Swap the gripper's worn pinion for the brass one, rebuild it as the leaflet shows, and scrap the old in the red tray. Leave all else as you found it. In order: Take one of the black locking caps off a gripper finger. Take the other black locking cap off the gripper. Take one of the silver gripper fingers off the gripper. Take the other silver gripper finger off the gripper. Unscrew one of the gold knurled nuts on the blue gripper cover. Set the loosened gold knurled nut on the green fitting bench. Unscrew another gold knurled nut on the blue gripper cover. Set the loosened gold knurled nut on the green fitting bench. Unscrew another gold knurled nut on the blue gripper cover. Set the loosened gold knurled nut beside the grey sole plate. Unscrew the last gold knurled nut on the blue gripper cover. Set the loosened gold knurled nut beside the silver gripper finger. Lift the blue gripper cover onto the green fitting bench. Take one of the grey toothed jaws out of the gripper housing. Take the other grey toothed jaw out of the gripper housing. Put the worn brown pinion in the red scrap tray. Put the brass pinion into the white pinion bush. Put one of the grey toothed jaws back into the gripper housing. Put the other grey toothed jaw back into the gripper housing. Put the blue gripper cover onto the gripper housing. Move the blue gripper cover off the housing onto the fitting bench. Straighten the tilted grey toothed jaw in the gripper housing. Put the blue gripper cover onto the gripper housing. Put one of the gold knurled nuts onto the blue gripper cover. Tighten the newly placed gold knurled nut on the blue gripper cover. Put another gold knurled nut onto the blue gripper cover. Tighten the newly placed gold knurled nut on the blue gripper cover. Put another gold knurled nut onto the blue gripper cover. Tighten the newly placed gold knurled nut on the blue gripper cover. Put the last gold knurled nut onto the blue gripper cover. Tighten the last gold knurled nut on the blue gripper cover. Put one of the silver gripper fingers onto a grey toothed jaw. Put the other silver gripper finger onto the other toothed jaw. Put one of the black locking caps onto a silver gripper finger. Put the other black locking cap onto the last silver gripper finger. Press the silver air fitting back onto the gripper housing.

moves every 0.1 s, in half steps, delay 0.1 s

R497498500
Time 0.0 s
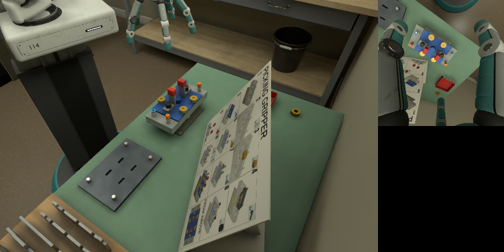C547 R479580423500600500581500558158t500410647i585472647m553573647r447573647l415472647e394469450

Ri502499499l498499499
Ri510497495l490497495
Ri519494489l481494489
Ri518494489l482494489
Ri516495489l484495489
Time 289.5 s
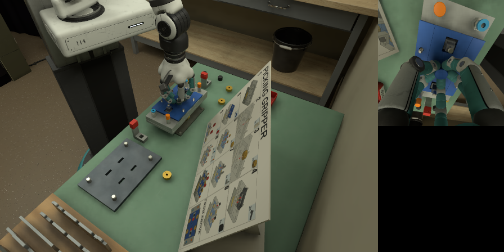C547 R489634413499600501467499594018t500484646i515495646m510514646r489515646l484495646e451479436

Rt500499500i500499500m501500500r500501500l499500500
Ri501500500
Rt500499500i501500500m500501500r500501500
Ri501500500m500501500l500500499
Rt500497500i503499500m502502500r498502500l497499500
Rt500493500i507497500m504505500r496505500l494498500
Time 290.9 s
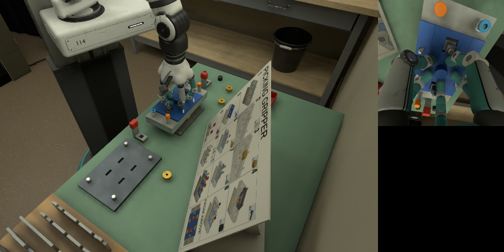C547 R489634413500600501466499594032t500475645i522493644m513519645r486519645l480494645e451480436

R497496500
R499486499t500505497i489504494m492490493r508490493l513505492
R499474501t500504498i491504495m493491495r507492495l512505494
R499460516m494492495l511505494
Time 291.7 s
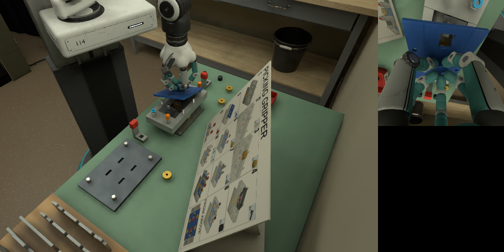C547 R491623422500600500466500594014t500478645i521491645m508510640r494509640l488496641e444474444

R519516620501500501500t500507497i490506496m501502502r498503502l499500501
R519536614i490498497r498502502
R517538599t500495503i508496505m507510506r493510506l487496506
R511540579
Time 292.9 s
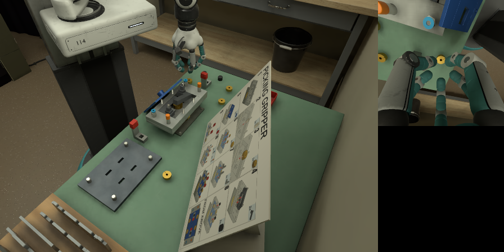C547 R497632456499600500466500594034t500475646i524492647m515520646r485520647l476492646e454477458

R504456501500534500500
R510444504500558500500
R514450505500576500500
R516458504500586500500
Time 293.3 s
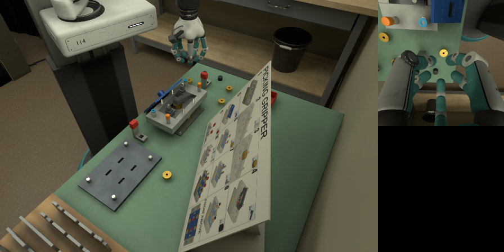C547 R499622457500600500497500600038t500473646i526492647m516522646r484522647l474491646e446474458

R517462505500588500500
R517464505500584500500
R513468504500572500500
R509476503500556500500
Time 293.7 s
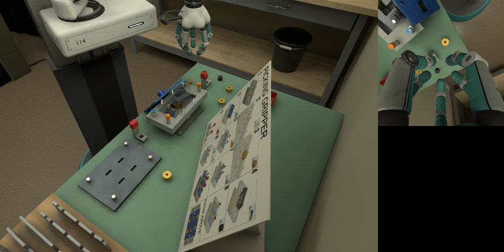C547 R503614458500600500559500581038t500473646i526492647m516522646r484522647l474491646e440472459

R507482501500538500500
R503490500500524500500
R500496500
R497498500500502500500
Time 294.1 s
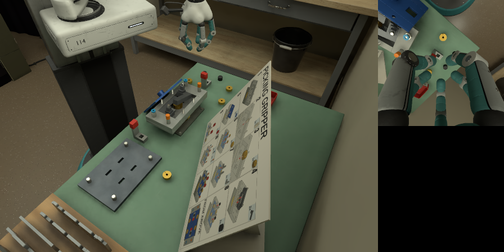C547 R505611458500600500578500563038t500473646i526492647m516522646r484522647l474491646e438471459

hold
hold
B500499500
B499492500
B498480500
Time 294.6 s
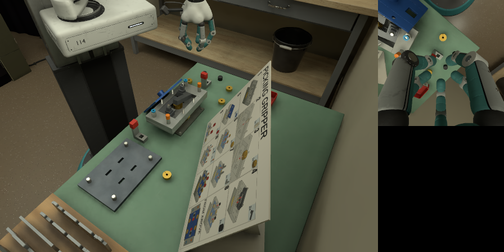C547 R505611458500600500578500563038t500473646i526492647m516522646r484522647l474491646e438471459

B497467500
R493496496 B496457501
B496449501
B495443501
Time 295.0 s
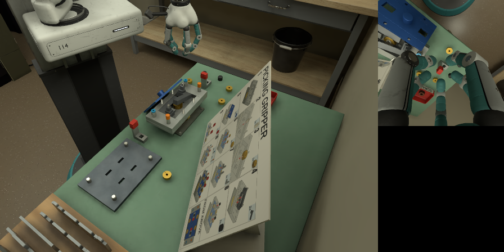C547 R490611450500600500578500563038t500473646i526492647m516522646r484522647l474491646e426471452

B495439501
B495438501
B495439500
B495444500
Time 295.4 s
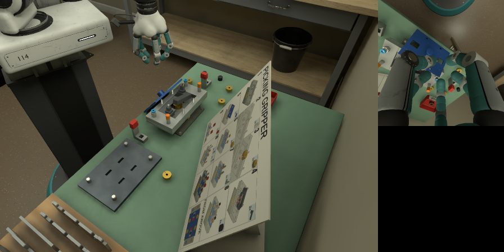C547 R467611437500600500577500563038t500473646i526492647m516522646r484522647l474491646e403471439

B495450501
B496459501
B497470500
B499482500
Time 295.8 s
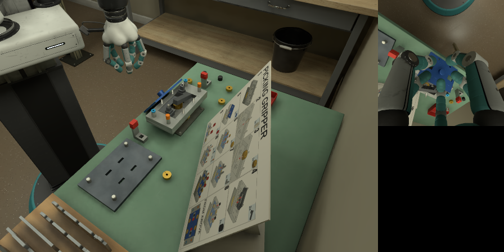C547 R450611428500600500577500563038t500473646i526492647m516522646r484522647l474491646e384471428

hold
hold
hold
hold
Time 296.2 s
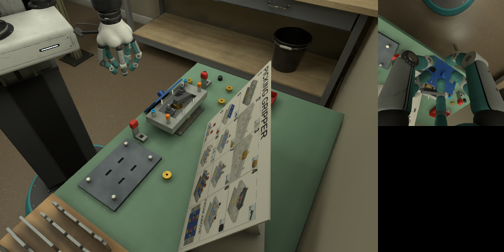C547 R447611425500600500577500563038t500473646i526492647m516522646r484522647l474491646e380471426

hold
hold
hold
hold
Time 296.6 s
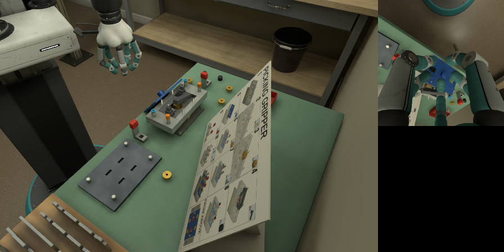C547 R447611425500600500577500563038t500473646i526492647m516522646r484522647l474491646e380471426

R503506503496500493500t500502500i498501500m499499500r501499500l501501500
R507512504491500489500t500501500i498501499r501498499
R510516507488500483500t500506498i491503496m495493497r506492496l508503497
R513520510487502479500t500501500i498500500m499499500r501499500l501500500
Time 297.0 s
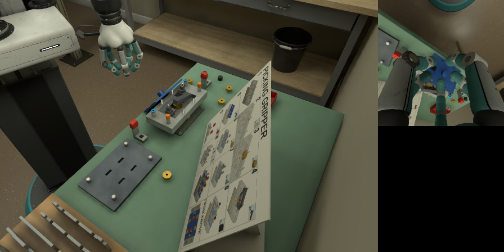C547 R449613426506600495577499563035t500475646i525492646m516521646r485521646l475492646e380471426

R513522510485502478500t500503499i496501499m498497499r502497499l504501499
R513522510485500478500t500507497i490503496m494492496r506492496l510503496
R513520510488500481500t500499501i501500501m501501501r499501501l499500501
R512516508490502485500i504499502r498503502l497499502
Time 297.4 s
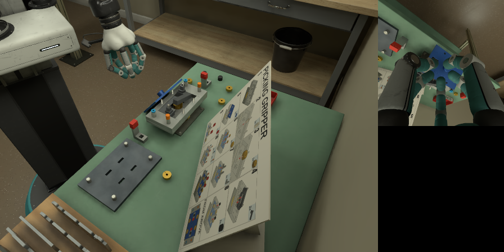C547 R452618428522596484577493564021t500481644i517494644m511515644r489514643l482494644e383472429

R510514507490502485500
R509516505490500485500
R509516505490500485500
R510516507490502482500
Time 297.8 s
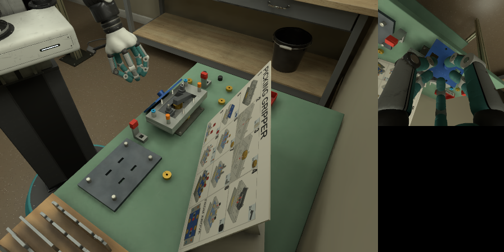C547 R455622429532592477576490564031t500476647i523493646m514519646r486519646l477493646e388474433

R514518508487502479500
R516522509485500478500
R517524511487500476500
R516522509487502476500
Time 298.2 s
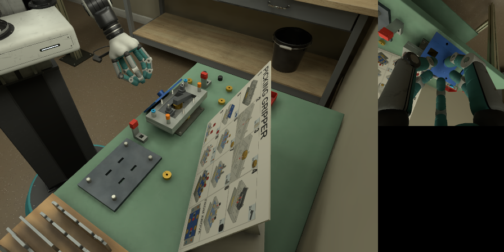C547 R459626431543585469575485565032t500476647i523493646m514520646r486519646l477493646e396478439

R516522509487502479500
R516524509487500479500
R514524508485500478500
R513520510487500479500
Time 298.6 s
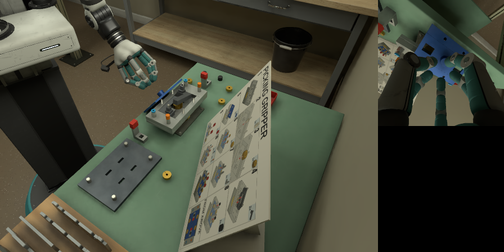C547 R463631433556573460573480566032t500476647i523493646m514520646r486519646l477493646e406487448

R510514507491500483500
R504510504495500490500
R500504500498500496500
hold
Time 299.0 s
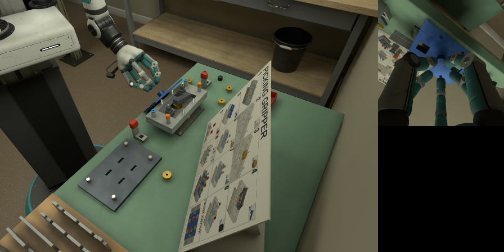C547 R466635435564562455570476567032t500476647i523493646m514520646r486519646l477493646e412495455

hold
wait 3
R500498497
R501498496
hold
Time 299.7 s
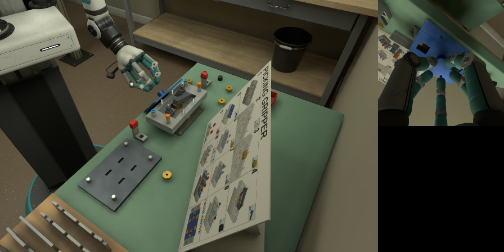C547 R466635434565562455570476567032t500476647i523493646m514520646r486519646l477493646e412495455

R499500499
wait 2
R501502496
R508508491
R514514488
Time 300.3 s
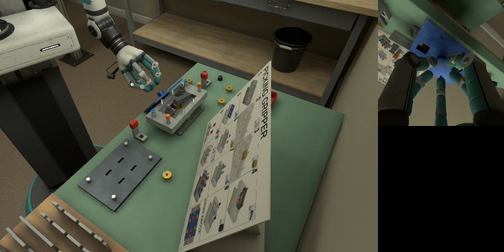C547 R466635434565562455570476567032t500476647i523493646m514520646r486519646l477493646e413496455

R518516487
R517514488
R512512490
R510510493
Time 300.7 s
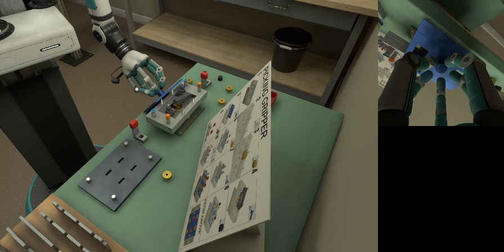C547 R470638432564562455570476567032t500476647i523493646m514520646r486519646l477493646e417499454

R507508493t500502500i499500500r500499500l501500500
R503504494t500505500i496501500m498497500r503497500l504501500
R500500497t500505500
Rt500505500i495502500m497497500r503496500l505502500
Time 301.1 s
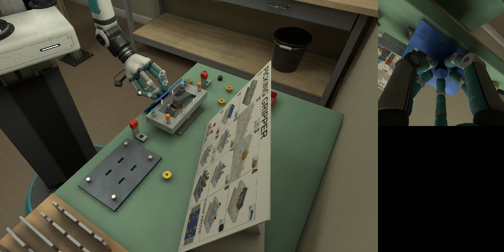C547 R472641430564562455570476567030t500478647i522493647m514519646r486518646l478493647e419501453

Rt500505500i495502500m497497500r503496500l505502500
Rt500505500i495502500m497497500r503496500l505502500
Rt500500499i495502500m498496500r499500500l505502500
Rt500504498i495501497m498496498r503495497l505502497
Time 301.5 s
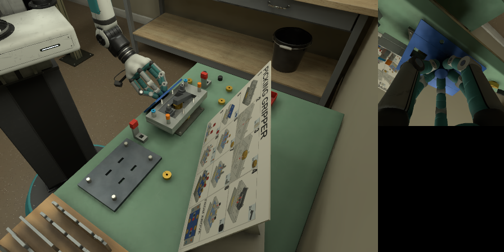C547 R472641430564562455570476567021t500483647i518495647m511516647r489516647l483494647e419501453

Rt500513492i483505489m490486490r511485489l517505489
Rt500521487i473508480m484478482r517476481l527509480
Rt500517490i477507485m487482486r514480485l522507485
Rt500516491i478507486r514481486
hold
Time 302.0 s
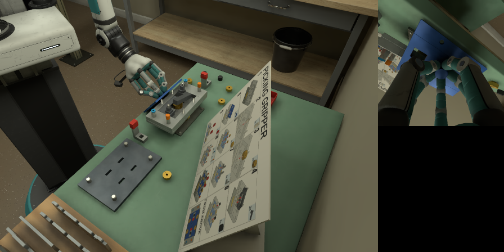C547 R472641430564562455570476567018t500484646i516495646m511514646r490514646l485495646e419501453

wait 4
R499496501
hold
hold
hold
R496490499
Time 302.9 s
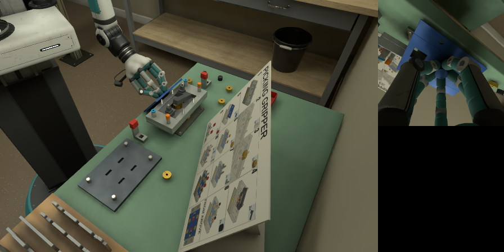C547 R472641431564562455570476567018t500484646i516495646m511514646r490514646l485495646e419501453

R496484499
R497482500i478508486m486483487
R496484502
R496488502t500518489i476509483m484481484r516479483l524508483
